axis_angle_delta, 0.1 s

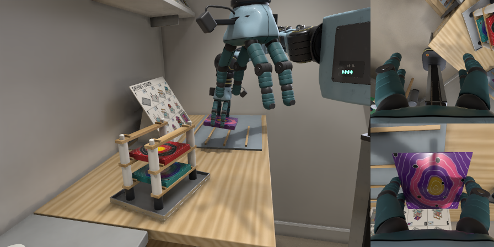R 251 -464 115, 9 -8 -99, 66 75 0, 112, tips 19 -66 131, 19 67 130, -19 67 130, -19 -66 131. L 497 41 303, 0 0 -100, 0 -100 0, 112, tips 19 66 131, 19 -66 131, -19 -66 131, -19 66 131. Base. Camera 762 385 372, -37 -89 -26, -91 40 -6

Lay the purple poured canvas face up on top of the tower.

right position: 7.2 3.7 4.7; rotation: 0.40 0.25 -0.88 3.4; gripper: 10.3; thumb: 0.0 0.8 0.3; index: 0.0 -1.3 0.4; middle: 0.0 -1.1 0.3; ring: 0.0 1.1 0.3
left position: 0.1 -0.1 0.0; rotation: -0.10 0.99 -0.02 0.1
base: 0.0 0.0 0.0
